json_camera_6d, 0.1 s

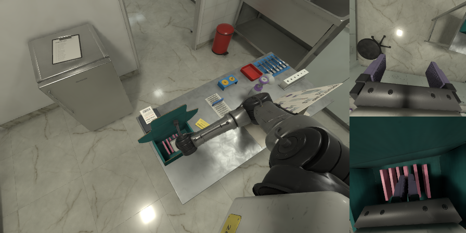R 9 130 857, -25 4 97, 86 -44 24, 7. L -396 470 163, -11 24 97, 81 -54 22, 94. Base. Head -54 62. Camera 874, 0 -48 -88
{"right": {"position": [0.009, 0.130, 0.857], "rotation": [-0.437, -0.896, -0.081, 0.864, -0.443, 0.240], "gripper": 0.007}, "left": {"position": [-0.396, 0.470, 0.163], "rotation": [-0.575, -0.807, 0.135, 0.811, -0.541, 0.224], "gripper": 0.094}, "base": [0.000, 0.000, 0.000], "head": [-0.940, 1.074]}

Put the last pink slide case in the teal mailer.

{"right": {"position": [0.009, 0.138, 0.874], "rotation": [-0.436, -0.896, -0.080, 0.864, -0.442, 0.242], "gripper": 0.000}, "left": {"position": [-0.396, 0.470, 0.163], "rotation": [-0.575, -0.807, 0.135, 0.811, -0.541, 0.224], "gripper": 0.094}, "base": [0.000, 0.000, 0.000], "head": [-0.938, 1.074]}
